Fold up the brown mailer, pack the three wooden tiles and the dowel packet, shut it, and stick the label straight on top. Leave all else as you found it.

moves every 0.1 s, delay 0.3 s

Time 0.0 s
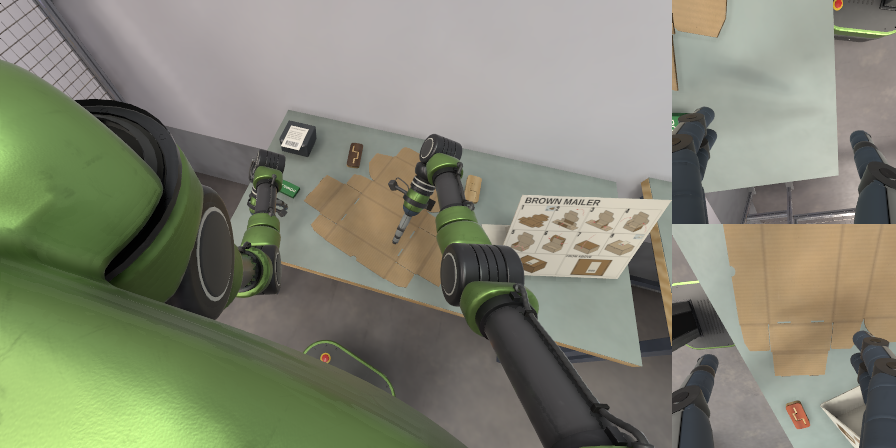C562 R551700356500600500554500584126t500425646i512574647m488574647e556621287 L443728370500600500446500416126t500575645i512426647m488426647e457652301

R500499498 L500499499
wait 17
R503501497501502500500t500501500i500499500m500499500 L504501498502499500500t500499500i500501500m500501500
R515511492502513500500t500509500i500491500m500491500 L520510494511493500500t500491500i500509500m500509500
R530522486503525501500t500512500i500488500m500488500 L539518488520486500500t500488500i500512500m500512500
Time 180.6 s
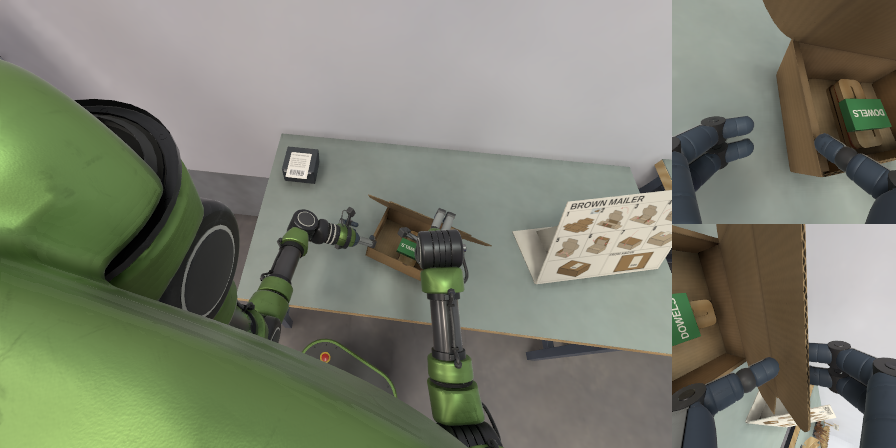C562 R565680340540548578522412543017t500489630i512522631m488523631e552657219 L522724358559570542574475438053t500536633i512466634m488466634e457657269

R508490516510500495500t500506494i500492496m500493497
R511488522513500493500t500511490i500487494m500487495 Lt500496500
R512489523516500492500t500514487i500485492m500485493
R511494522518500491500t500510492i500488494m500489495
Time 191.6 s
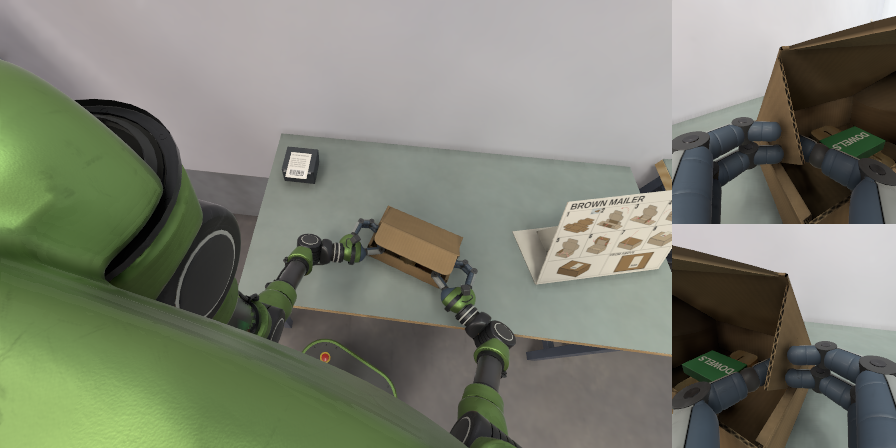C562 R584716331503504600599483498003t500490630i512511628m488508629e558656223 L533716357580504560559517421002t500511630i512489627m488493629e458657274

R487500477499499499500t500491499i500508501m500509500 L489499476500501502500t500508500i500491502m500491501
R485498468499499499500t500484500i500519502m500517501 L482498469t500516500i500481502m500481501
R488495464499499499500t500478506i500528512m500524507 L477495469501501501500t500522506i500472511m500476507
R500491466499499499500t500475516i500523516m500523516 L471491480501501501500t500518508i500483509m500481508
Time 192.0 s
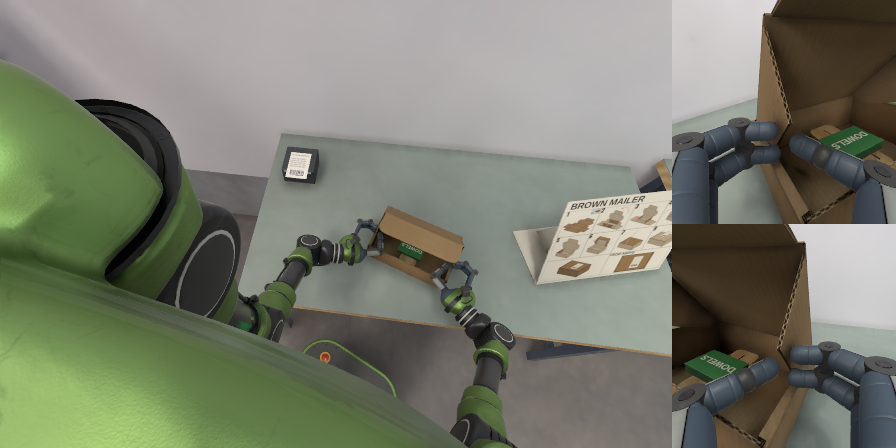C562 R583716328502504600599483499012t500485629i512516628m488512629e556656219 L532717354580505560559517421012t500516629i512484628m488488629e457657270

R513488470i500512513 L468487492t500511506m500488507
R523485474t500490509i500504507m500508509 L465485502m500494503
R525485476i500501503m500505504 L466485506
R519489482 L475489505
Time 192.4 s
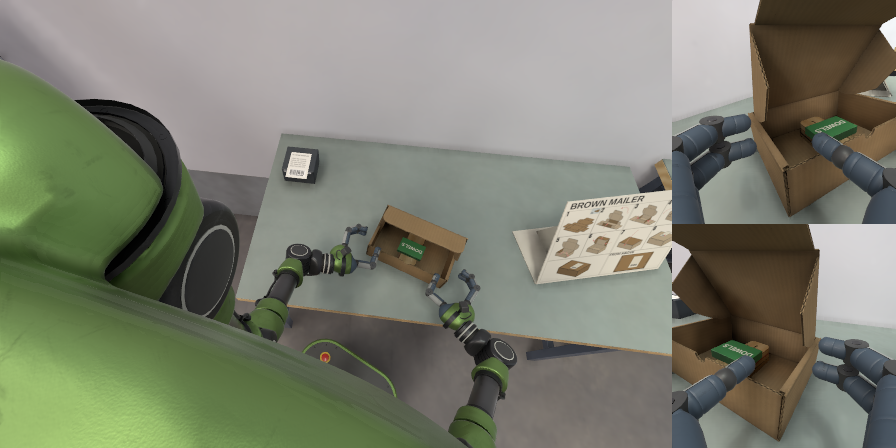C562 R581714319501506600598482500062t500460640i512542642m488537640e551657214 L525715348580506559557518420055t500536636i512462638m488466636e456656263

hold
L494497501
hold
hold
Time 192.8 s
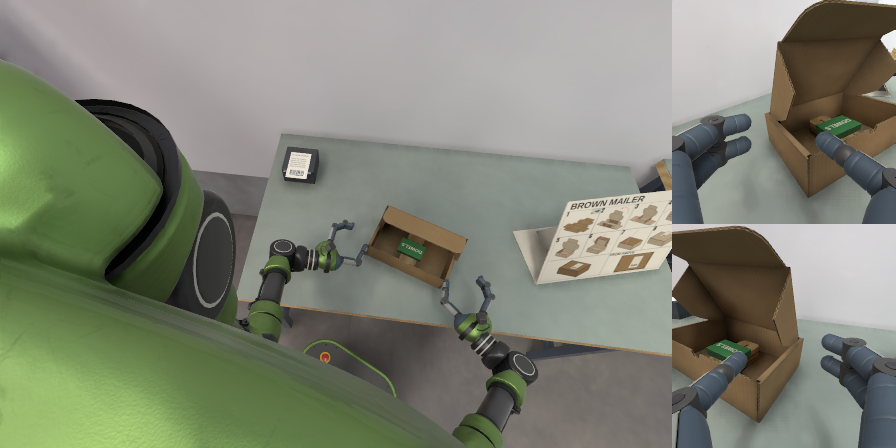C562 R588710311501506600598482500073t500455645i512544646m488544646e548656211 L515710349581506559557518420059t500538637i512462638m488462638e458655259

hold
R501495500504492488500 L481496512t500508508i500492508m500492508
R503490501507485477500 L465492526499500500500t500516508i500484508m500484508
R507487502511478468500 L466488541494498503500t500523507i500481507m500481507
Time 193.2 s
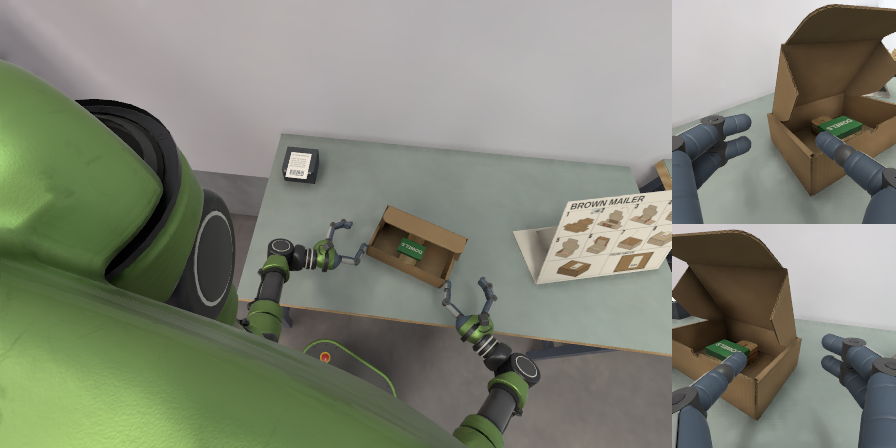C562 R589710311501506600598482500073t500455645i512544646m488544646e548656211 L515710349581506559557518420059t500538637i512462638m488462638e458655259

R508486504512476465500 L481486550488496507500t500518502i500482502m500482502
R510485505513474465500 L502484557481494512500t500512501
R511483506514473465500 L517483560476491516500t500505500
R512482507514472466500 L528480562473488519500
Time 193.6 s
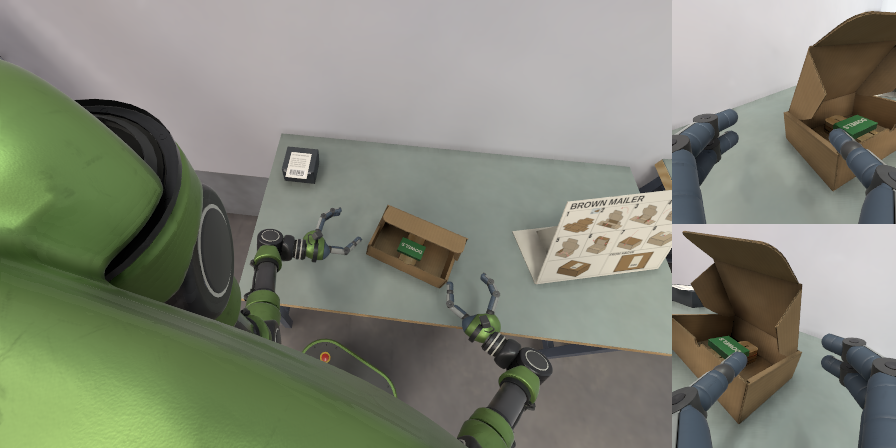C562 R589707311486499599590458513073t500455645i512544646m488544646e552657214 L506708358580509559558516420095t500557645i512445647m488445646e459656264

R513481508515472467500 L534479561471486521500m500499500
R513481510515471468500 L541480556469484523500
R512480513515471469500 L549484550468483524500
R511479516515470469500 L558491535468483524500
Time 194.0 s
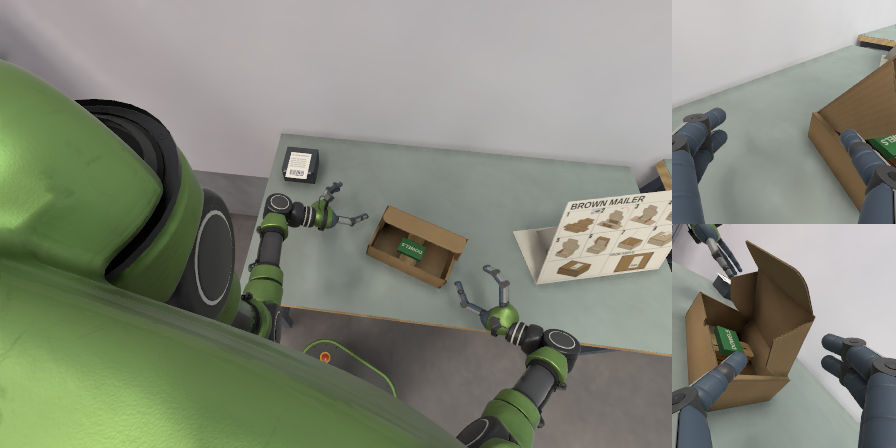C562 R593701313452496588555421527073t500455645i512544646m488544646e565655223 L513703380567544560564505424112t500565646i512437647m488436646e458657277

R511479517515469470500 L565500519470484522500
R510478519515468470500 L568508501474487519500
R508477520515468471500 L568515488478490516500
R505476522515467471500 L565520479482493513500
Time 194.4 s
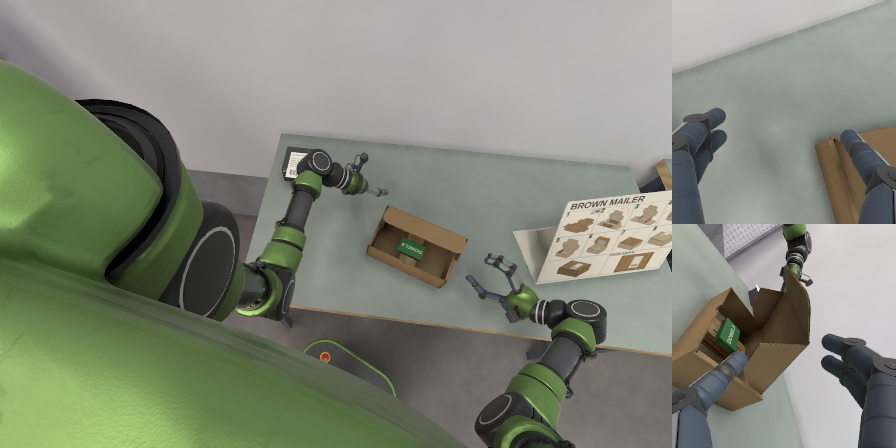C562 R596695317425504567515404524073t500455645i512544646m488544646e575652232 L530701393541578548577499436112t500565646i512437647m488436646e466653296

R503476523514467472500 L563523474484495511500
R500476526513466472500 L560526470487497509500
R496477527513466472500 L555528470489498508500
R492478529512466472500 L537533475492499505500
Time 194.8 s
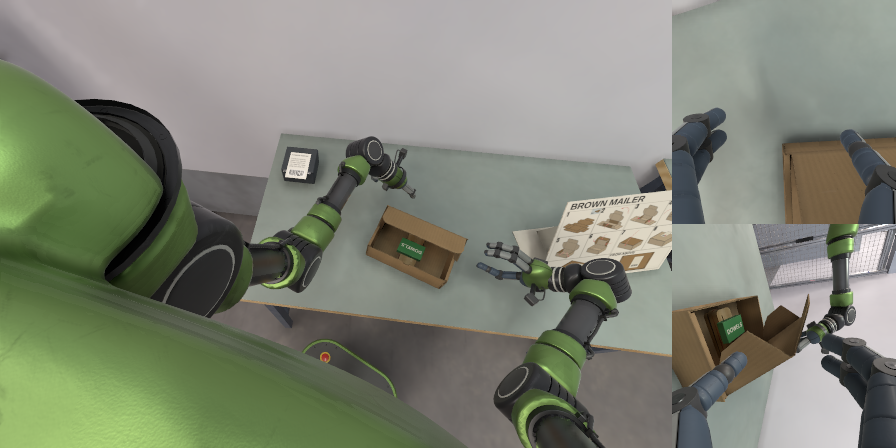C562 R597689323411520542482402509073t500455645i512544646m488544646e580648241 L548706389524591533582499443112t500565646i512437647m488436646e475649305

R488479529512466473500 L519536482
R483480529511465473500 L503535488
R478481529510465473500 L497529491500500500500
R473484529509464472500 L495518493
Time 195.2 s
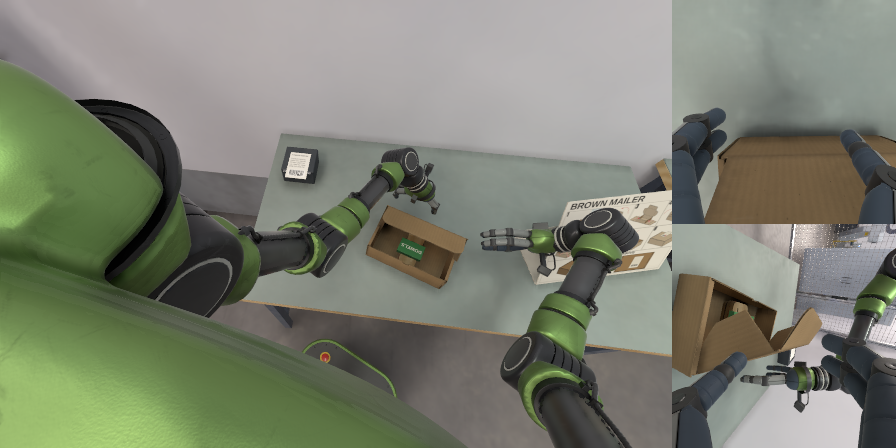C562 R596683331411545511454413482073t500455645i512544646m488544646e583642252 L564717380514596522584500446112t500565646i512437647m488436646e487643311

R468486528508464472500 L496509493
R461489527507464472500
R454492525507465472500
R446497521506465472500
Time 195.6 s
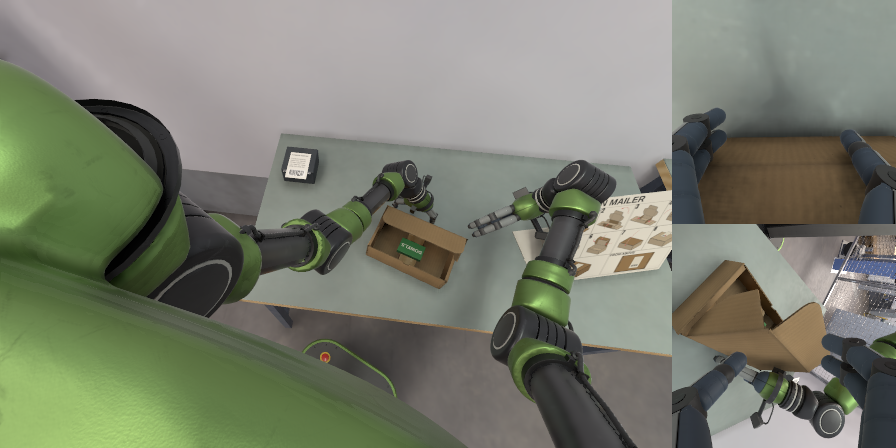C562 R589677341434573482443436449073t500455645i512544646m488544646e577637265 L564726377514597522584500446112t500565646i512437647m488436646e490642312

R443502518505467473500
R457512511503476480500
R475520505 L499498499
R491518501
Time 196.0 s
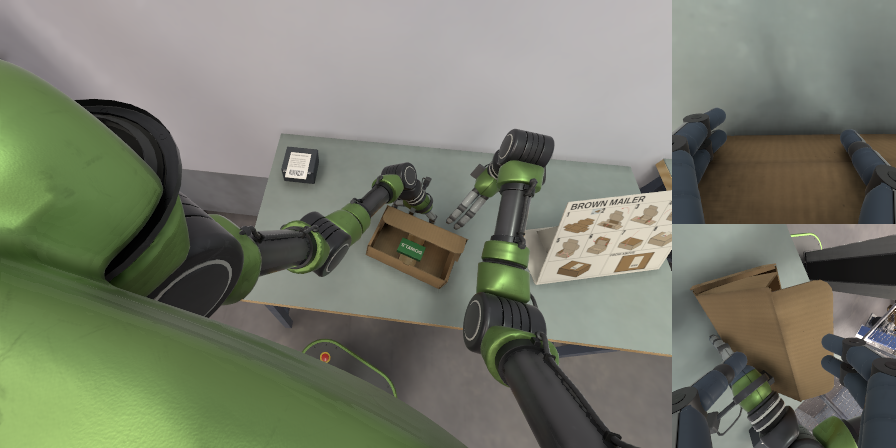C562 R574677349470590468452457424073t500455645i512544646m488544646e564637270 L564726377514597522584500446112t500565646i512437647m488436646e490642311

R499511499
hold
hold
hold
